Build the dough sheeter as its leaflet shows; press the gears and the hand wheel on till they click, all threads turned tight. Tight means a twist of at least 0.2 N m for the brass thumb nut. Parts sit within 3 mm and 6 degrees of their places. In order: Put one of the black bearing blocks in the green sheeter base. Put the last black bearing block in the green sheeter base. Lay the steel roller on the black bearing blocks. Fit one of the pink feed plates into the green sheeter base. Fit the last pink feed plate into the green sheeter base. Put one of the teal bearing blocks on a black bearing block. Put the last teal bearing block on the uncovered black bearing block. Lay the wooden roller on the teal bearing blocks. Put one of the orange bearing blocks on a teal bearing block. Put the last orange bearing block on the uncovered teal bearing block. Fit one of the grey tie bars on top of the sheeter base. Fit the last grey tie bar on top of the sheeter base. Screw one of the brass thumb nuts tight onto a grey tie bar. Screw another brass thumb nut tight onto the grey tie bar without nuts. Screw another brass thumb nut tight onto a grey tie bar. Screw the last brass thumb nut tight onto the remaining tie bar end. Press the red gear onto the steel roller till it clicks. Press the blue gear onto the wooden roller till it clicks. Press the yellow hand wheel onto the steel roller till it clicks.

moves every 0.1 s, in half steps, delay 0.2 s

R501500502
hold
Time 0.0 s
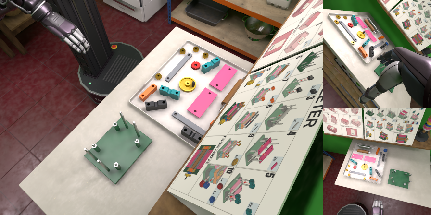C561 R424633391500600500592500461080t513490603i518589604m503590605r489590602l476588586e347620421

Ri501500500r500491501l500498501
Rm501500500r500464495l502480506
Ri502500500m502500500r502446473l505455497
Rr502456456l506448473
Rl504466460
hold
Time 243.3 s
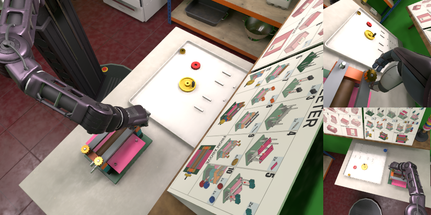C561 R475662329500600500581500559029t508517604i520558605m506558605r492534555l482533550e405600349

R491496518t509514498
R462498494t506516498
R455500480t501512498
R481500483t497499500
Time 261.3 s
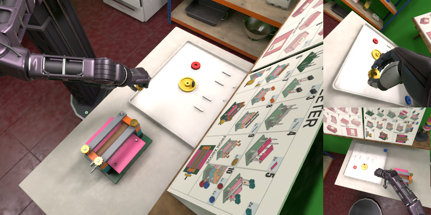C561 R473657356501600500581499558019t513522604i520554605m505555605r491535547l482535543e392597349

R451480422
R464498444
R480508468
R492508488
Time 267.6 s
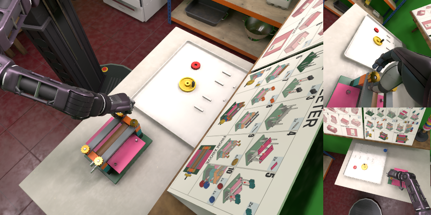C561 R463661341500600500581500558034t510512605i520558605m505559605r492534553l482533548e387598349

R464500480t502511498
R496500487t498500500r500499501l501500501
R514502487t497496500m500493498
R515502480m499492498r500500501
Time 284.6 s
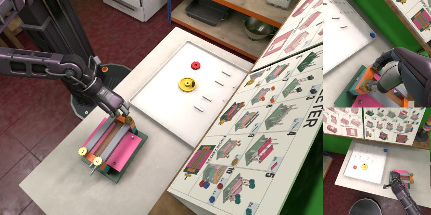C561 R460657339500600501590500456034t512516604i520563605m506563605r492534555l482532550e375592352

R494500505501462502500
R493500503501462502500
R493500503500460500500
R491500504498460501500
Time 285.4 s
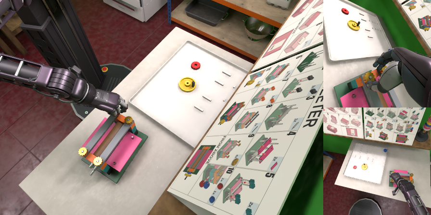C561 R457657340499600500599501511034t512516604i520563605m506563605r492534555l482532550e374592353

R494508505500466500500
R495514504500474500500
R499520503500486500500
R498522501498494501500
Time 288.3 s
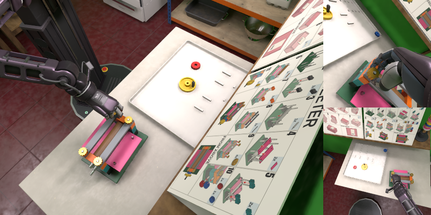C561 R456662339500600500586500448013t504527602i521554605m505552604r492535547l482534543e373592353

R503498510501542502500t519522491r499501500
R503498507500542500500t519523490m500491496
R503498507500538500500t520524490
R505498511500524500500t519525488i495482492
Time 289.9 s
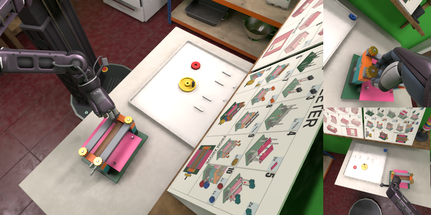C561 R454661339500600500559500419023t509521603i516563605m504551601r491536548l482535543e378594351

Rm501503500r500500503l500499503
Rt501500500i501496500m500494501
Rr500500502l500500501
hold
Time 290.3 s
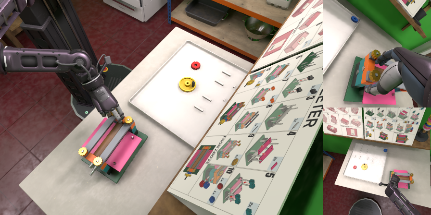C561 R456661340500600500560500420055t512507604i519572605m506576604r491534553l482534548e378594351

R502494504500492500500
R501484502500476500500r500500501l501500501
R502476504500464500500
R504472505500460500500
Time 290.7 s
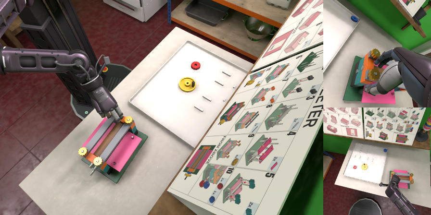C561 R456661340500600500563500422051t513507604i519571605m505572605r491534555l482533549e377594352

R518482518500462500500l500499501
R538496537498468501500
R559510558498472501500
R576516570497472499500
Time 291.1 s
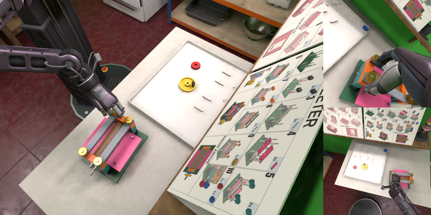C561 R459657343500600500582500443051t513507604i519571605m505571605r491534555l482533550e376593352

R584518577496470500500
R587520582496468500500
R587520582496468502500
R587520582497468499500e593530499
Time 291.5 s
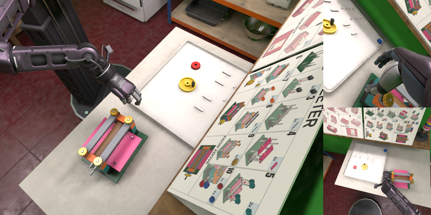C561 R473660355500600497591499458051t513507604i519571605m505571605r491534555l482533550e391599349

R587518582497468499500e597528507
R584518582496466500500e595522512
R584520582496468500500
R586518581497468499500
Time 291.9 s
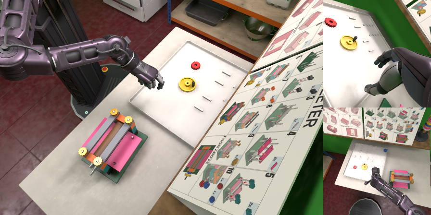C561 R491664372500600495598499480051t513507604i519571605m505571605r491534555l482533550e411605350

R584520582497468499500
R584518582496466497500
R584518582496468497500
R585518583496468497500
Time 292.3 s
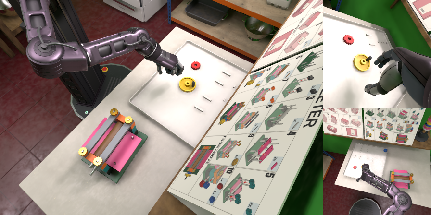C561 R508668387501600493600499503051t513507604i519571605m505571605r491534555l482533550e430610356

R583518580496468497500e585510557
R582518578496468497500e582506563
R571524568498472496500e567510561
R545538547499482498500
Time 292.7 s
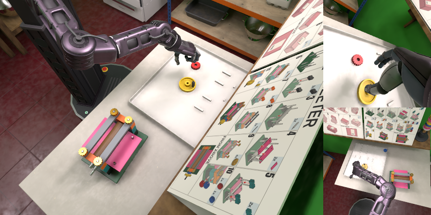C561 R525672403504600491597498525051t513507604i519571605m505571605r491534555l482533550e447612368

R519538522499492498500
hold
R501504502
hold
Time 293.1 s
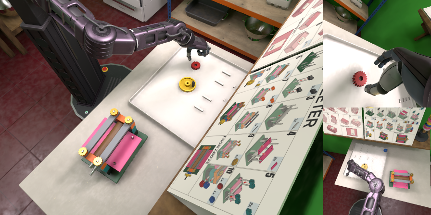C561 R533679411506599491593498536051t513507604i519571605m505571605r491534555l482533550e454616375

hold
hold
hold
R496498502
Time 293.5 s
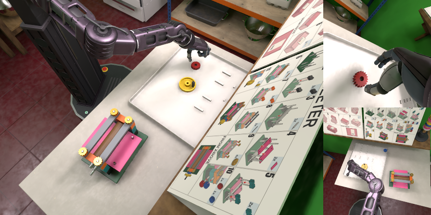C561 R534679411506599491593497536051t513507604i519571605m505571605r491534555l482533550e454616375

hold
R496498502
hold
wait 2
R499524503
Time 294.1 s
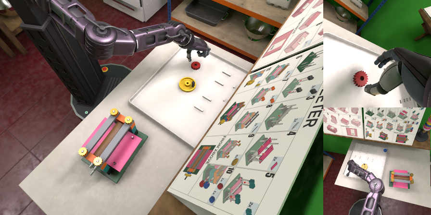C561 R533679411506599491593497536051t513507604i519571605m505571605r491534555l482533550e453616375

R499550503
R497564504
R498556501
R498534501
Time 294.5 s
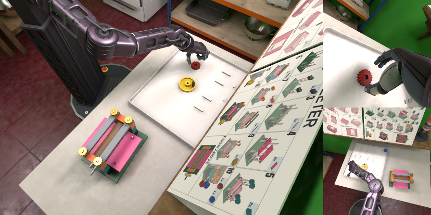C561 R533687411506599491593498536051t513507604i519571605m505571605r491534555l482533550e454620377

hold
R499500503500498500500
hold
hold
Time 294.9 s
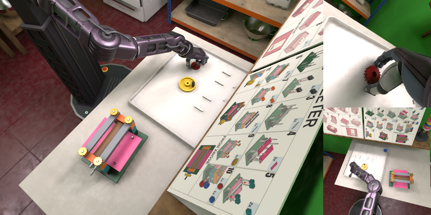C561 R533692411506599491593497536051t513507604i519571605m505571605r491534555l482533550e454623379

hold
Rt500505500i501495500m500495500
hold
Rt500505500i500495500m500495500
Rt500504500i500495500m500495500
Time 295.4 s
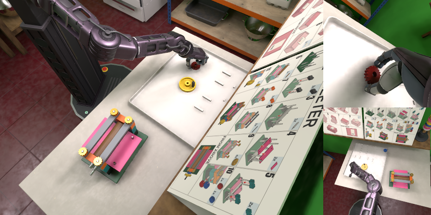C561 R533692411506599491593498537045t513510604i520568605m505568605r491534555l482533550e454623379

Rt500504500i500495500m500495500
Rt500504500i500495500m500495500
Rt500504500i500495500m500495500
Rt500501500i500495500m500495500
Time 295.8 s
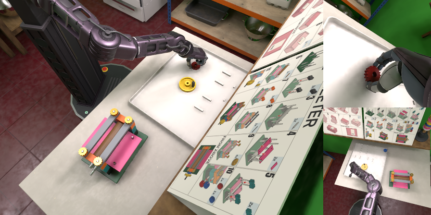C561 R533692411506599491593498537035t513515604i520562605m505562605r491534555l482533550e454623379

Rt500506499i499497499m500497499
Rt502523494i499490497m500490496r500500498l501500498
Rt504537486i498484495m500484493
Rt504540483i498481494m500482492r500500498
R499486503t504540483i497480494m499480492r500500498l501500498
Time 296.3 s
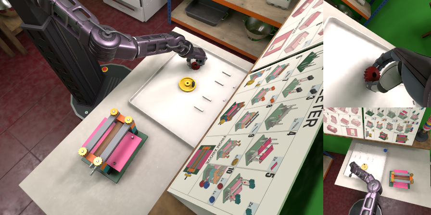C561 R533692411506599491593498537031t513516604i520559605m505560605r491534554l482533549e454623379

R499462503i497479493m499480491r500500498
R494444496504504503500r500500498l501500498
R482438486509512509500r500500498l500500498
R471446476514518515500e480462463
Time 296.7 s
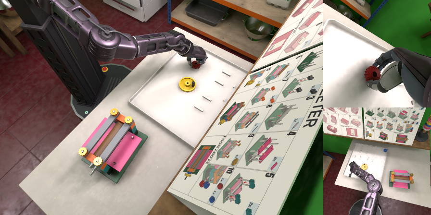C561 R533686411505600492593498536029t512517604i521559605m505560605r492534552l483533547e453620377

R465458468519522517500t505539482r500500498l500500498
R461468466523524520500
R460474464525526519500t506539482m499480492r500501498l500501498
R461474466525526519500
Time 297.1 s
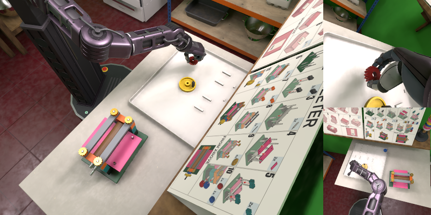C561 R526677405494600505597505522029t512518604i521559605m505560605r492534550l482533545e448614369

R460474464524526517500
R460472464526524516500r500501498l500501499
R458474465526524516500
R459474466528524516500
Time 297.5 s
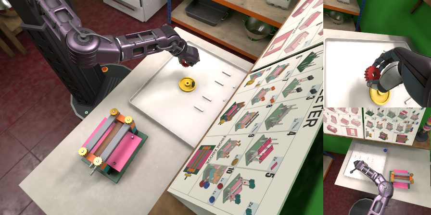C561 R519672399485597521599513508029t513518604i521559605m503559605r492535548l482534544e441612363

R458474465528526516500
R458474465527526514500
R458476465527526514500
R458476465528526513500
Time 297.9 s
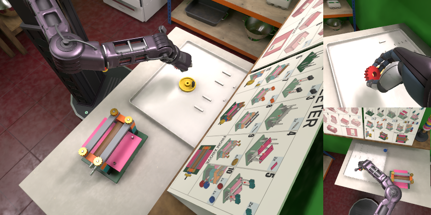C561 R511667392481589542597523494029t513518604i521559605m503559605r492535547l482534543e431610357

R458476463529526510500
R458474463529524510500
R457476465529524510500
R457474465529524508500
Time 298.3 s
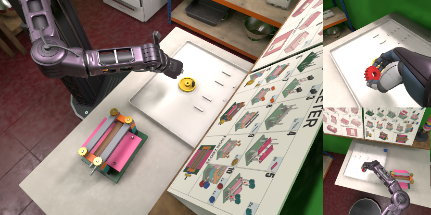C561 R503662385484577562593533483029t513518604i521559605m503559605r492535547l482534543e421609353

R457476465529526508500t503539483r500501500l500501500
R457476465529526506500
R457476465529526506500
R457476465531524505500
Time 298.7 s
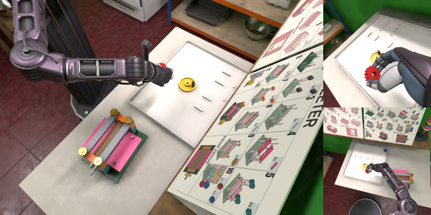C561 R494657379492562578587543475029t513518604i521559605m503559605r492536547l482535543e410607350

R457476467531524505500
R457478467530524503500
R457478467528524502500
R468482475521518501500
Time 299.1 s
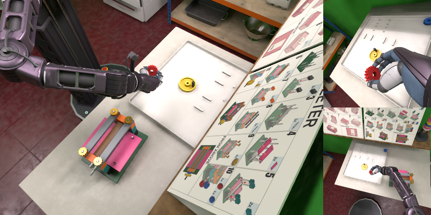C561 R486652372505544590580552470029t512518604i521559605m503559605r492536547l482535543e399604349

R483490488512510501500
R496498500
hold
hold
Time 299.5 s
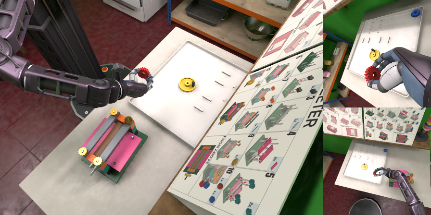C561 R481648367515532593576556468029t512518604i521559605m503559605r492536547l482535543e394602349

hold
hold
R502500504
hold
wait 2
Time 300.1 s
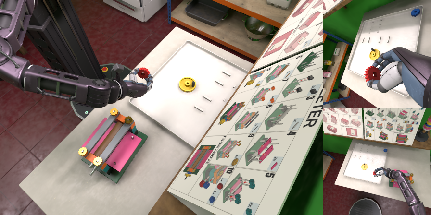C561 R481649368515532593576556468029t512518604i521559605m503559605r492536547l482535543e394602349

Rt505539482i496478492 B500498500
B500491497
B500481493
B499471490
B499463487
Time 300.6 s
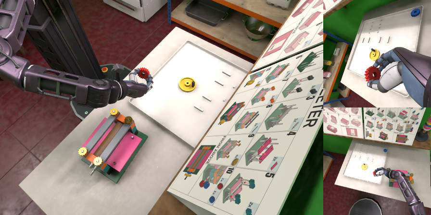C561 R481648366515533593576556468029t512518604i518559605m503559605r492536547l482535543e392602345

B499456484
B499451482
B498447481
B498445480
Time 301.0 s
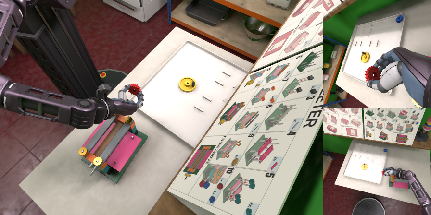C561 R470649342520532593575556464029t512518604i518559605m502559605r492536547l482535543e382602328

B498444479
B499446480
Rt503539482i499478492m502480491 B499450482
B499455484
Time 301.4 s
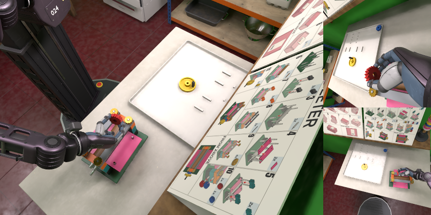C561 R457649317525532591573556460029t512518604i518559605m502559605r492536547l482535543e367602306

B499462487
B499471489
B499480492
Rt504537485i499481494m500482493 B500490496
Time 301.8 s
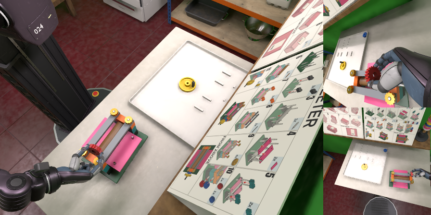C561 R446649297529532590571556457029t511517604i518559605m504560605r492536547l482535543e356602291

Rt503529490i500485496m501486495
hold
hold
hold
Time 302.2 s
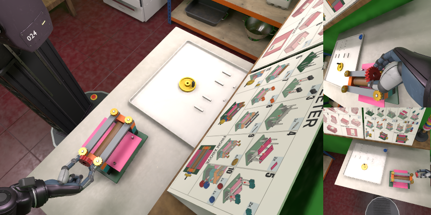C561 R443649293530532590570556456030t511517604i519559605m505560606r492536547l482535543e354602289

R496504497
R490520494504504500500
R480542487508508498500
R471566476513512498500t505529491
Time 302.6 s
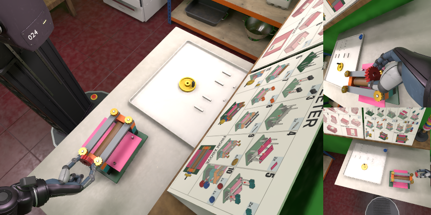C561 R443649292530532590570556456030t510517604i520559605m506561606r492536547l482535543e354602289

R464582471514514497500
R464582471514512497500
R468574475514510497500
R470568479514510497500t505533488i497483495m499483494
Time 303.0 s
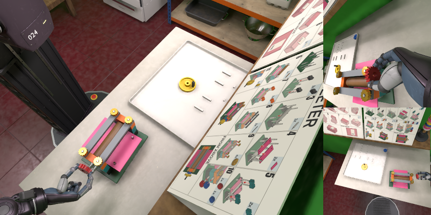C561 R437663287538523590567559456030t511517604i520559605m506560605r492536547l482535543e355607289

R465578477515514499500t505530490i498485496m499485495
R466584481515514499500
R487566506513512498500t505532489i498484495m498485494
R510534531t505535486i497482494m498483493e494538516
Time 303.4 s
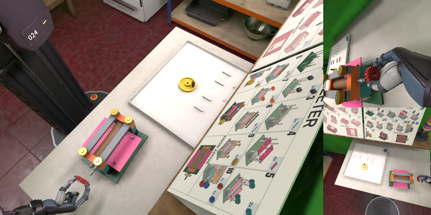C561 R430680282546512588565563457030t512517604i520559605m506560606r492536547l482535543e356622293

R515510531t504530490i498485496m499486495e491518509
Ri499485495m500486495
hold
hold
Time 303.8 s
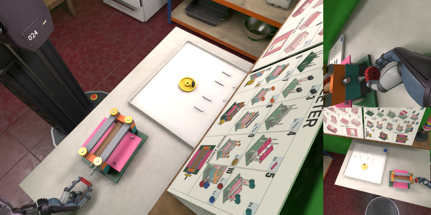C561 R431684286548509587564564458030t514517604i519559605m505560605r492536547l482535543e355627295

hold
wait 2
R501498502
hold
hold
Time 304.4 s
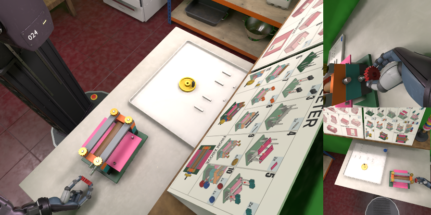C561 R432684286548510587564564458030t514517604i520559605m505560605r492536547l482535543e355627295

R507500510502500499500
R514500520505502497500
R516500523
R512498521e497510504
R512498521e495510507
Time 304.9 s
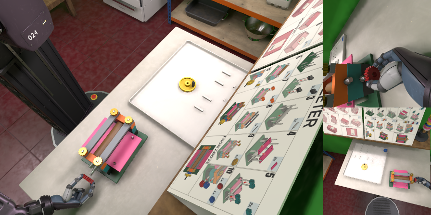C561 R434684288549507587564564459030t514517604i520559605m505560605r492536547l482535543e355627295

R513498523e495510507
R514500524e495508504
R514500524e497508504
R514500524t502530490e497508504
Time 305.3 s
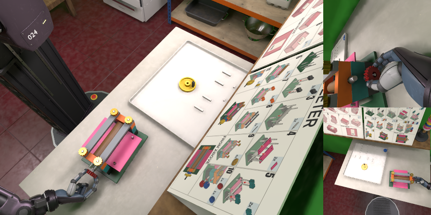C561 R436684292549507587564564458030t514517604i520559605m505560605r492536547l482535543e354629296

R513498523e496510506
R512498521
R511498519
R514498524t503533487i498483495m500484494
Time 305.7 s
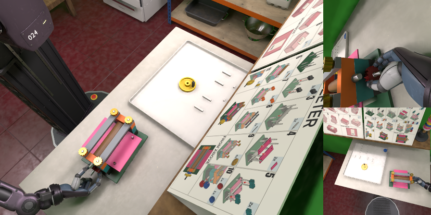C561 R438684296549507587564564458030t513517604i520559605m505560605r492536547l482535543e353630297

R516498528t504537484i498482494m499482493e500510504
R515498526t505540482i498480494m499480492e501512506
Re501512506
R510498515
